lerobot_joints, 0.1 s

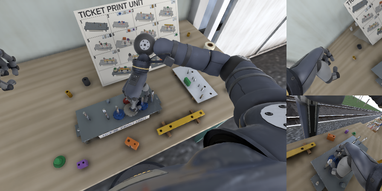R joints 53 43 -60 109 105 -93 -52, 361 -135 890, -24 -13 -96, -48 88 0, 11, tips 18 29 107, 18 65 108, 6 44 66, -10 42 59, -22 41 54. L joints 71 54 -51 124 63 -92 49, 508 200 1052, 0 0 -100, -98 17 0, 11, tips 18 -29 106, 18 -65 108, 7 -44 74, -10 -40 66, -22 -39 60. Torso joints 671. Base. Head -25 57. Camera 125 -29 1369, 49 -23 -84, -42 -91 0
{"right_j1.pos": 53.1, "right_j2.pos": 43.5, "right_j3.pos": -60.1, "right_j4.pos": 109.1, "right_j5.pos": 105.3, "right_j6.pos": -93.0, "right_j7.pos": -52.3, "right_grip.pos": 11, "right_thumb_x.pos": 18.4, "right_thumb_y.pos": 28.6, "right_thumb_z.pos": 106.7, "right_index_x.pos": 18.0, "right_index_y.pos": 64.9, "right_index_z.pos": 108.1, "right_middle_x.pos": 6.5, "right_middle_y.pos": 44.2, "right_middle_z.pos": 66.4, "right_ring_x.pos": -9.8, "right_ring_y.pos": 41.8, "right_ring_z.pos": 59.1, "right_little_x.pos": -21.8, "right_little_y.pos": 40.8, "right_little_z.pos": 53.8, "left_j1.pos": 71.0, "left_j2.pos": 54.0, "left_j3.pos": -51.4, "left_j4.pos": 123.9, "left_j5.pos": 62.8, "left_j6.pos": -92.2, "left_j7.pos": 49.3, "left_grip.pos": 11, "left_thumb_x.pos": 17.9, "left_thumb_y.pos": -28.9, "left_thumb_z.pos": 106.1, "left_index_x.pos": 17.9, "left_index_y.pos": -65.4, "left_index_z.pos": 107.9, "left_middle_x.pos": 6.5, "left_middle_y.pos": -43.9, "left_middle_z.pos": 73.7, "left_ring_x.pos": -9.8, "left_ring_y.pos": -40.5, "left_ring_z.pos": 65.8, "left_little_x.pos": -21.6, "left_little_y.pos": -39.3, "left_little_z.pos": 59.6, "t1.pos": 670.5, "forward.pos": 0.0, "left.pos": 0.0, "turn_left.pos": 0.0, "pan.pos": -24.6, "tilt.pos": 57.2}

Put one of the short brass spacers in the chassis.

{"right_j1.pos": 53.8, "right_j2.pos": 43.4, "right_j3.pos": -59.7, "right_j4.pos": 109.4, "right_j5.pos": 106.0, "right_j6.pos": -93.5, "right_j7.pos": -51.5, "right_grip.pos": 12, "right_thumb_x.pos": 17.4, "right_thumb_y.pos": 28.6, "right_thumb_z.pos": 106.7, "right_index_x.pos": 18.1, "right_index_y.pos": 65.3, "right_index_z.pos": 108.0, "right_middle_x.pos": 6.5, "right_middle_y.pos": 43.2, "right_middle_z.pos": 71.4, "right_ring_x.pos": -9.8, "right_ring_y.pos": 40.8, "right_ring_z.pos": 64.1, "right_little_x.pos": -21.7, "right_little_y.pos": 40.8, "right_little_z.pos": 55.3, "left_j1.pos": 71.0, "left_j2.pos": 54.0, "left_j3.pos": -51.4, "left_j4.pos": 123.9, "left_j5.pos": 62.8, "left_j6.pos": -92.2, "left_j7.pos": 49.2, "left_grip.pos": 11, "left_thumb_x.pos": 17.9, "left_thumb_y.pos": -29.0, "left_thumb_z.pos": 106.0, "left_index_x.pos": 17.9, "left_index_y.pos": -65.0, "left_index_z.pos": 107.8, "left_middle_x.pos": 6.5, "left_middle_y.pos": -44.0, "left_middle_z.pos": 73.8, "left_ring_x.pos": -9.8, "left_ring_y.pos": -40.5, "left_ring_z.pos": 65.3, "left_little_x.pos": -21.3, "left_little_y.pos": -39.3, "left_little_z.pos": 59.1, "t1.pos": 670.6, "forward.pos": 0.0, "left.pos": 0.0, "turn_left.pos": 0.0, "pan.pos": -24.6, "tilt.pos": 57.2}
